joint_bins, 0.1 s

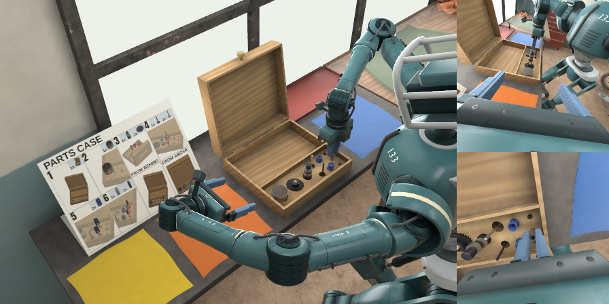R joints 114 43 -109 134 -79 77 -70, 306 -136 858, -1 0 -100, -39 -92 1, 12. L joints 110 50 -124 66 -5 99 -105, 469 245 981, -38 -85 -37, -91 41 0, 110. Torso joints 268. Base. Camera 99 956 1907, 34 -63 -69, -90 -43 -5

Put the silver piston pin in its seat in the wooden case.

127 128 127 128 127 128 128 0 128 128 128 128 128 128 128 255 128 128 128 128
